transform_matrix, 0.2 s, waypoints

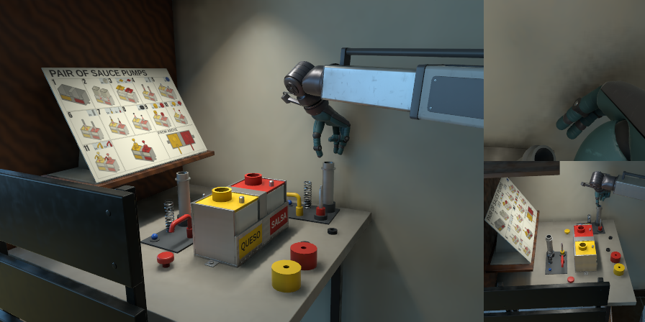R 587 -433 182, 1 -1 -100, -61 -80 0, 50, tips 15 15 122, 24 80 123, 6 79 123, -8 31 78, -18 33 70. Base. Camera 385 603 388, 40 -89 -22, -91 -41 -3
matrix: 0.796 -0.606 0.008 0.587 -0.606 -0.796 -0.011 -0.433 0.014 0.004 -1.000 0.182; gripper: 0.050; thumb: 0.015 0.015 0.122; index: 0.024 0.080 0.123; middle: 0.006 0.079 0.123; ring: -0.008 0.031 0.078; little: -0.018 0.033 0.070
base: 0.000 0.000 0.000

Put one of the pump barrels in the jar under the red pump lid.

matrix: 0.796 -0.606 0.009 0.587 -0.606 -0.796 -0.011 -0.433 0.014 0.004 -1.000 0.164; gripper: 0.039; thumb: 0.015 0.021 0.121; index: 0.024 0.078 0.123; middle: 0.006 0.077 0.122; ring: -0.008 0.031 0.077; little: -0.018 0.032 0.069
